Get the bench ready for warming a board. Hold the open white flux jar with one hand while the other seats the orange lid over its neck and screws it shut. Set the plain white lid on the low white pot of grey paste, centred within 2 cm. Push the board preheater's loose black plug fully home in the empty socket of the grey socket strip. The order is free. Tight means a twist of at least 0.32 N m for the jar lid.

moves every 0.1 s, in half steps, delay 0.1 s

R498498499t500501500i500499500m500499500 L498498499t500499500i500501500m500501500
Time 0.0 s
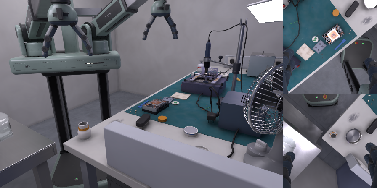C518 R437512403500600500598500519126t500425646i512574647m488574647e422458421 L523502464500600500402500481126t500575645i512426647m488426647e504451477

R496488499499504487500t500512500i500488500m500488500 L498506492498496496500t500488500i500512500m500512500
R490472501498512470500 L497516476492490490500i500512500m500512500
R480478501502524451500t500510499i500490499m500490499 L497542457491486489500t500489500i500511500m500511500
R471502500510534439500t500507499i500490499m500490499 L496572442491484492500t500493500i500511500m500511500
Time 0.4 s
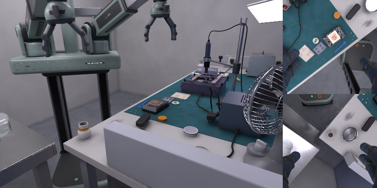C518 R437510403510599499598490515109t500436646i512562647m488562647e419457422 L523504462503600498403503477110t500564646i512437647m488437647e503452477

R467536499519542436500t500506500i500489500m500489500 L497596433495484497500t500494500i500511500m500511500
R467560499528546437500t500506500i500488500m500488500 L499610430497484501500t500495500i500511500m500511500
R469574499534550439500t500506500i500488500m500488500 L501612431499484502500t500494500i500511500m500511500
R471582500538552444500t500507500i500488500m500488500 L499616434499484502500t500493500i500511500m500511500
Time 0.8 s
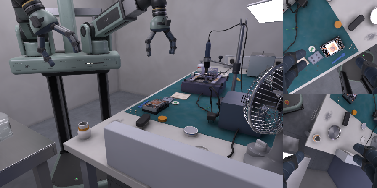C518 R433516403547588503588454488089t500444646i512550647m488550647e396466423 L523521450505600495405504468090t500557646i512450647m488450647e501465470

R474588499543552447500t500508500i500495500m500495500 L499616437501486503500t500492500i500511500m500511500
R476590500545552451500t500509500i500495500m500495500 L498618438501486503500t500491500i500505500m500505500
R477592499547552455500t500509500i500496500m500496500 L500618442501486503500t500491500i500505500m500505500
R478594500551554457500t500509500 L499620444501486503500t500491500i500504500m500504500
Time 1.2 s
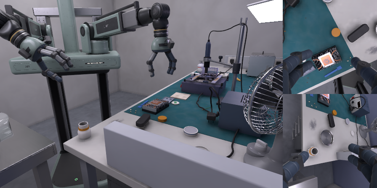C518 R429531403573568504560438449071t500453646i512541647m488541647e378488424 L523542439504600497409502459070t500547646i512460647m488460647e502481460

R483596500551554460500t500507499i500492499m500492499 L500620450502486504500t500492500
R486598500553554461500t500504500i500499500m500499500 L498622453502486504500t500497499i500506499m500506499
R489602498553552464500t500511498i500492499m500492499 L498614463502486504500t500486497i500513497m500513497
R492606497556552467500t500500501i500502500m500502500 L499602473502488504500t500494499i500504499m500504499
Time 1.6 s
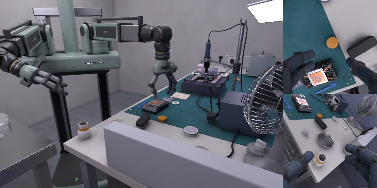C518 R427548403588547495523449417057t500461645i512536646m488536646e368511428 L523563430502600499412501452056t500539646i512466646m488466646e504498450

R499610497557552469500t500498500 L500572486502492504500t500500501i500496501m500496501
R505616496559552470500t500495501 L500538493t500505501
R516614494554548474500
R526606493548538479500
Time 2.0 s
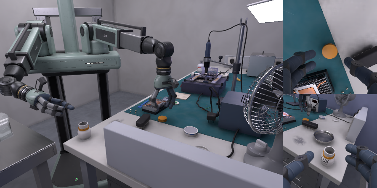C518 R427567401592533481486481403058t500461645i512537646m488537646e366533434 L523575427500600500415500448053t500536646i512466647m488466647e506510446

R526578493532524488500
R515542496516512494500
R506514499
hold
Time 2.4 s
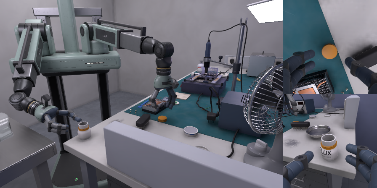C518 R431580400592530473472500404059t500461646i512537646m488537646e369547436 L523575427500600500415500448055t500537645i512465647m488465647e506510446

R500498500
hold
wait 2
R498496499
hold
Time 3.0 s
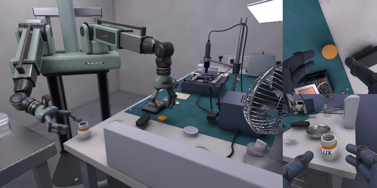C518 R431580400591530473472500404059t500461646i512537646m488537646e370547437 L523575427500600500415500448055t500537645i512465647m488465647e506510446

hold
R500498500
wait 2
R517508497 L497512501
R528516495 L496528502
R528516495 L498540503
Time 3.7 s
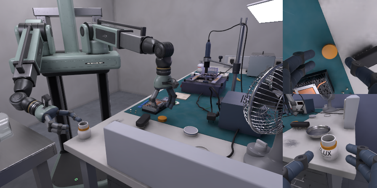C518 R431580400591530473472500404059t500461646i512537646m488537646e370547436 L522576427500600500415500448055t500537645i512465647m488465647e506511446

R517508497 L498540503
R518510495 L499536502
R527516492 L499532502
R537522491 L500530500
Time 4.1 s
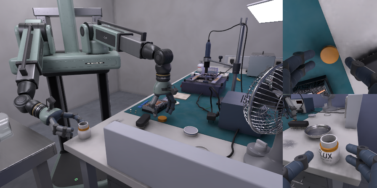C518 R435583399591530473472500404059t500461646i512537646m488537646e373550435 L522583428500600500415500448055t500537645i512465647m488465647e506517446

R537522491 L500526500
R524516492 L498518499
hold
hold
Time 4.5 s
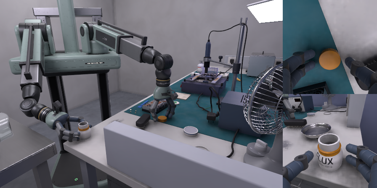C518 R442587398591530473472500404059t500461646i512537646m488537646e379554433 L522588428500600500415500448055t500537645i512465647m488465647e506521446

R500498500
Rt500512500i500488501m500488501 Lt500488500i500512500m500512500
hold
Rt500512499i500488500m500488500 Lt500488500i500512500m500512500
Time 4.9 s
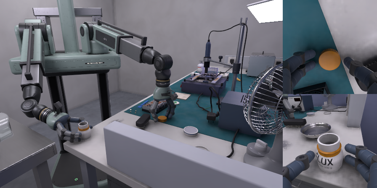C518 R442587397591530473472500404049t500466646i512532647m488532647e379554433 L522588428500600500415500448046t500531646i512468647m488468647e506521446

Ri500496499m500496499 Lt500496500i500508500m500509500
Rt500520493i500488496m500485495 Lt500490497i500508498m500508498
Rt500533486i500478492m500475491 Lt500477490i500519493m500518493
Rt500537483i500474490m500471489 Lt500465482i500528488m500527489
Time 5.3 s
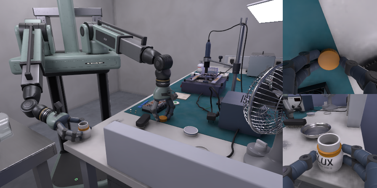C518 R442587397591530473472500404041t500470645i512527646m488529647e379554433 L522588428500600500415500448033t500525645i512474647m488475647e506521446

Rt500537483i500472490m500469489 Lt500466482
L500486500t500466482i500529488m500527489
L500462500t500466483
L500440500
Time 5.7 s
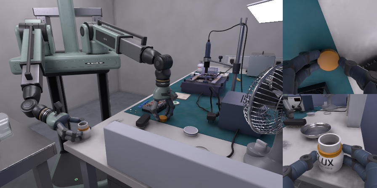C518 R442587397591530473472500404039t500471645i512527646m488529646e379554433 L522587428500600500415500448030t500523644i512475646m488476646e506521446

L500428500
L499440502
L500464500
hold
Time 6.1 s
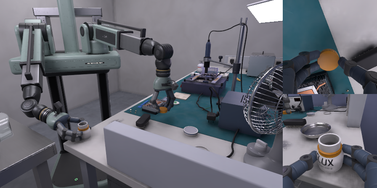C518 R442587397591530473472500404039t500471645i512527646m488529646e379554433 L522576428500600500415500448030t500523644i512475646m488476646e506512446

L498496499
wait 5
R497500501
hold
hold
hold
L480486491499486497500
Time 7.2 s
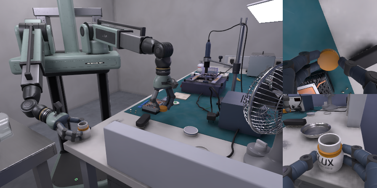C518 R442587397591530473472500404039t500471645i512527646m488529646e379554433 L522576428500600500415500448030t500523644i512475646m488476646e506511446

L455472482499474497500
L424466470498466499500
L405470463498464499500
L394476457500466500500
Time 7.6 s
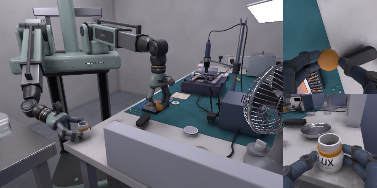C518 R442587397591530473472499404039t500471645i512527646m488529646e379554433 L516572425501600499422500438030t500523644i512475646m488476646e500508445

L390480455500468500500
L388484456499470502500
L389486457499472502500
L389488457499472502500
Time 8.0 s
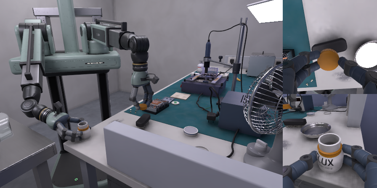C518 R442587397591530473472499404039t500471645i512527646m488529646e379554433 L497569418501600499436500424030t500523644i512475646m488476646e484505440

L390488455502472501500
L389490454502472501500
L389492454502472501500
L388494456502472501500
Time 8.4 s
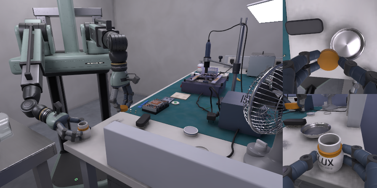C518 R442587397591530473472500404039t500471645i512527646m488529646e379554433 L477567410501600500450500414030t500523644i512475646m488476646e468503433

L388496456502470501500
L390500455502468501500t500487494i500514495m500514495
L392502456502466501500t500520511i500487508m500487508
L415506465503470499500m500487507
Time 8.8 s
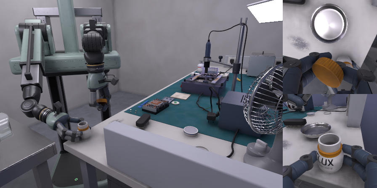C518 R442587397591530473472500404039t500471645i512527646m488529646e379554433 L458566402501600501466501406000t500498634i512495639m488495639e452503426

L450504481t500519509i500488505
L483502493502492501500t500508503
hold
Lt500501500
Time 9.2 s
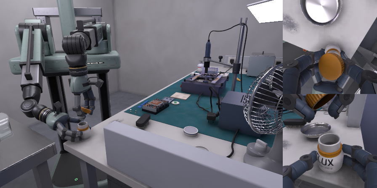C518 R442587397591530473472500404039t500471645i512527646m488529646e379554433 L447567398501600503479503402018t500518645i512483646m488483646e443504421

R500498500 L500498500500500500500
L519500496
L548502493
L574504490
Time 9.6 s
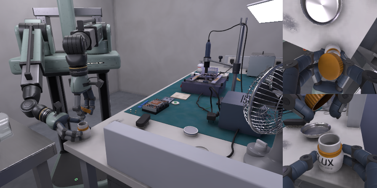C518 R442587397591530473472500404039t500471645i512527646m488529646e379554433 L447567398501600503479503402019t500519645i512482647m488482646e444504421

L587504489
L591504486497500501500
L591504486
L591506486
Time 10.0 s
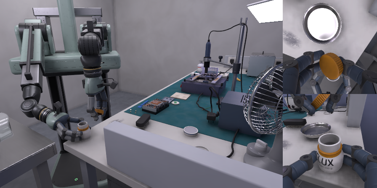C518 R442587397591530473472500404039t500471645i512527646m488529646e379554433 L461568396500600503479503402019t500519645i512482647m488482646e456505418

L591506486
L591504486
L591504486498500499500
L591504486
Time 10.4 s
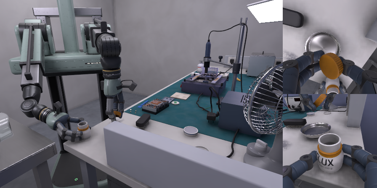C518 R442587397591530473472500404039t500471645i512527646m488529646e379554433 L477570393500600502479502402019t500519645i512482647m488482646e469506416

L591504486
L591506486
L590508488497500501500
L584514489
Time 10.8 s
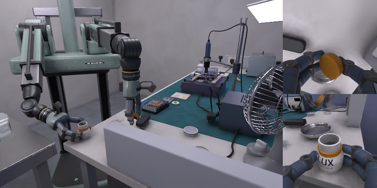C518 R442587397591530473472500404039t500471645i512527646m488529646e379554433 L493571391500600501479501402019t500519645i512482647m488482646e483507413

L574522490
L556536492
L537548496
L518556498
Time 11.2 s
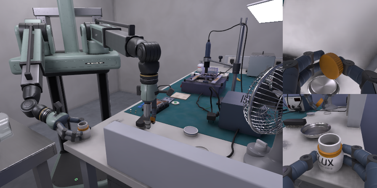C518 R442587397591530473472500404039t500471645i512527646m488529646e379554433 L507574389500600500479500402019t500519645i512482647m488482646e496510411

L506556499
L500550500
L499540502
L499526502
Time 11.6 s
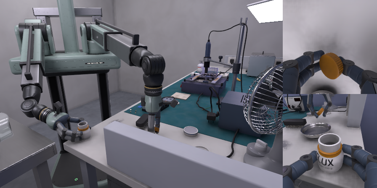C518 R442587397591530473472500404039t500471645i512527646m488529646e379554433 L509584389500600500479500402019t500519645i512482647m488482646e498519410

Lt500503500i500497500m500497500
Lt500515500i500486500m500485500
Lt500519500i500481500m500481500
Li500485500
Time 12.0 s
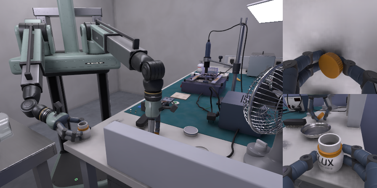C518 R442587397591530473472500404039t500471645i512527646m488529646e379554433 L509588389500600500479500402028t500523645i512478647m488478647e498522410

hold
hold
hold
hold
L497500493t500499500i500501500m500501500
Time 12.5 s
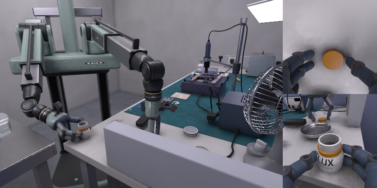C518 R442587397591530473472500404039t500471645i512527646m488529646e379554433 L509588389500600500479500402058t500538645i512464647m488463646e498522410

L496500488
L496502488
L497504493
hold
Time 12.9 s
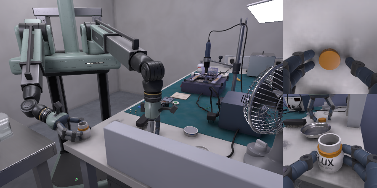C518 R442587397591530473472500404039t500471645i512527646m488529646e379554433 L509588387500600500479500402056t500538645i512464647m488464646e497522409

hold
Lt500488500i500512500m500512500
L500500500
Lt500488500i500512500m500512500
